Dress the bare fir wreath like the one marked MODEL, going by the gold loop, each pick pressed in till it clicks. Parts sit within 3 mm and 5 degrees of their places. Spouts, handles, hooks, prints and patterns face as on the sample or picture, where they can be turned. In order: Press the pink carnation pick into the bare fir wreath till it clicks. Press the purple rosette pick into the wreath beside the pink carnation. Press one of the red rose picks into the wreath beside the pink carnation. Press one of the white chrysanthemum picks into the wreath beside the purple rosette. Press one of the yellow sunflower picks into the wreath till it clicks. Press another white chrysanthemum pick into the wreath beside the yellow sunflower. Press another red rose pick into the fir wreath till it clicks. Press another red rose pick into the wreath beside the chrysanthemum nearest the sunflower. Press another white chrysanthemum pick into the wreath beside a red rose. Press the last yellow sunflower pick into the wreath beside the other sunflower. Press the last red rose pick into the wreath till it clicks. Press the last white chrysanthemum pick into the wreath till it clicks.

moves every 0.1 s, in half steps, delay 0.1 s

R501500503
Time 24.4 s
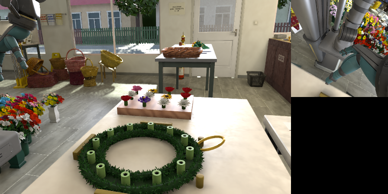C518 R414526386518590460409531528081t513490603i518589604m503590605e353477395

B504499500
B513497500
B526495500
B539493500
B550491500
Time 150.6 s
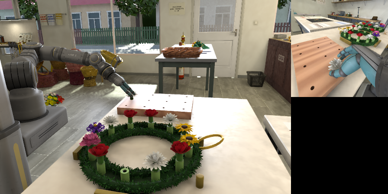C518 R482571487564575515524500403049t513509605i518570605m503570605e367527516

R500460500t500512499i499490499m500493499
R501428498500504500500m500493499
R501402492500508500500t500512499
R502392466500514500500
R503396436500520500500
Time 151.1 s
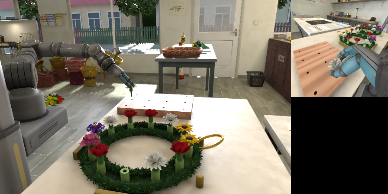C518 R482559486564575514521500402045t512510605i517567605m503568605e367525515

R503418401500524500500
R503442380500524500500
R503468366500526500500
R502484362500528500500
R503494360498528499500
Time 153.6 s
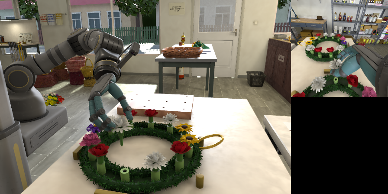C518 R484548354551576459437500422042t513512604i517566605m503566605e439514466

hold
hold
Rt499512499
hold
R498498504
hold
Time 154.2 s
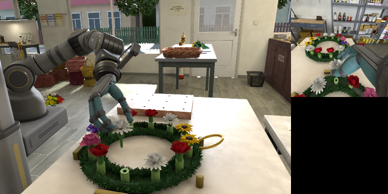C518 R484548354551575459437500423042t511512604i517566605m503566605e440514465

hold
hold
R500520504
R501544507t502512498
R503568508
R502576505
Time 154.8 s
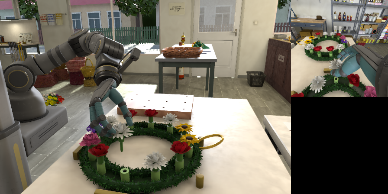C518 R484552354551575458437500423042t511512604i517566605m503566605e440515466

R500570504
R499556502
R499534502
hold
hold
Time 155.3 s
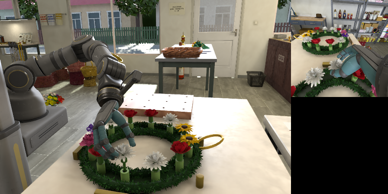C518 R485564354551575458437500423043t512510604i517566605m503567605e442520466

hold
hold
R500514504t502523496i500486498m500491498
R501530503t503534491i500479496m501487497
R501538503t503536490i499478495
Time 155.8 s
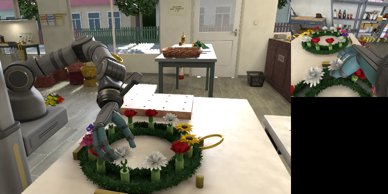C518 R484565355551575458437500423046t512509604i518567605m503568605e442521466

R499536502i499478495
R499526502m500486497
R498520504
hold
hold
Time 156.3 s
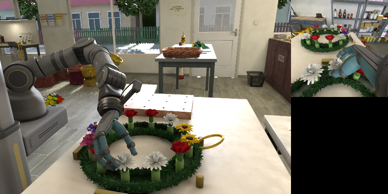C518 R484570354551575458437500422047t514508604i520567605m504568605e443523466

R500502504
R500488504
R498486504
R499488502500500500500
Rt503537490i498476495m501485497
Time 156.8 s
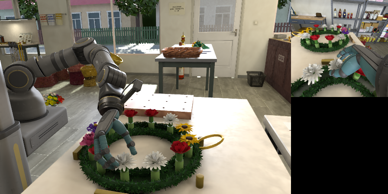C518 R484569354551576458437500423048t513508604i519568605m503569605e443523466

R498492504
hold
hold
hold
R499500502t502520498i499488499m500492499
Rt501500500i500499500m500499500
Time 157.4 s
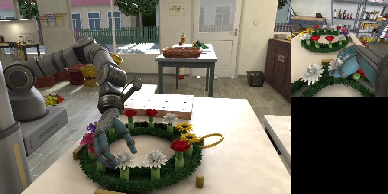C518 R485568355550575458437499423048t513508604i518568605m503569605e443522467

Rt500499500i500501500m500501500
R500492504t500499500i500502500m500502500
R500478504t500499500i500502500m500502500
R498460504t500498500i500502500m500502500
R496438505t500493500i500508500m501508500
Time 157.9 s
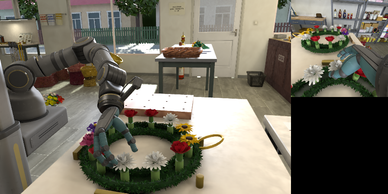C518 R485567355551575458437500423054t513505605i519571606m503572605e443522467

R492418508t500492500i499510500m501511500
R482400516t500494500i499507500m501507500e480460517
R472392525t500498500m500502500
R463398532
R458410537t500501500
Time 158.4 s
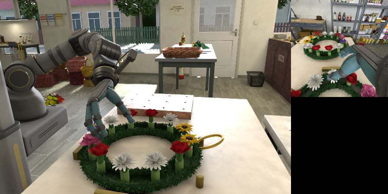C518 R481549357551575458437500423070t513498605i518580606m504581606e439515469

R460432533
R469452526
R482472516
hold
hold
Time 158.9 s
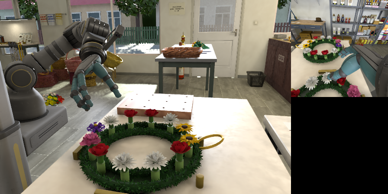C518 R475537362551575458437500423069t513498605i518580606m503580606e433508475

R499498502
hold
hold
hold
hold
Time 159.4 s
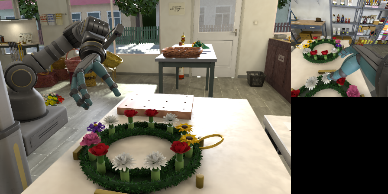C518 R475537362551575458437500423069t513498605i518580606m503580606e433508475

hold
hold
hold
hold
hold
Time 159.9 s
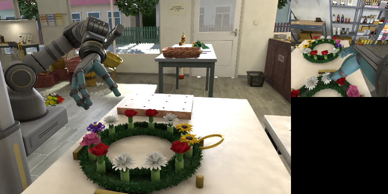C518 R475537362551575458437500423069t513498605i518580606m503580606e433508475

done
